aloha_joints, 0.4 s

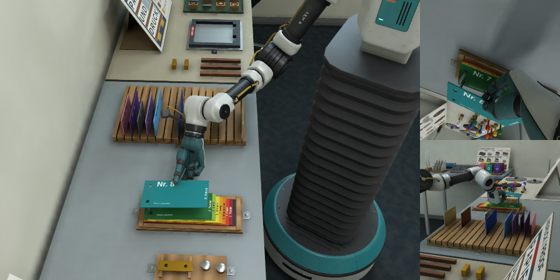R joints 17 21 78 41 -52 156, 612 -350 902, 96 26 -8, -10 4 -99, 0, tips 16 41 124, 25 54 125, 7 54 125, -10 43 56, -22 42 51. Torso joints 438. Base. Camera 1160 113 1853, -57 -36 -74, -54 84 0
[0.298, 0.362, 1.365, 0.716, -0.903, 2.719, 0.00, 0.016, 0.041, 0.124, 0.025, 0.054, 0.125, 0.007, 0.054, 0.125, -0.010, 0.043, 0.056, -0.022, 0.042, 0.051, 0.438, 0.000, 0.000, 0.000]

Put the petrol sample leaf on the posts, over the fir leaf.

[0.293, 0.365, 1.359, 0.733, -0.888, 2.703, 0.00, 0.018, 0.061, 0.116, 0.022, 0.045, 0.121, 0.006, 0.044, 0.120, -0.010, 0.043, 0.056, -0.022, 0.042, 0.051, 0.438, 0.000, 0.000, 0.000]
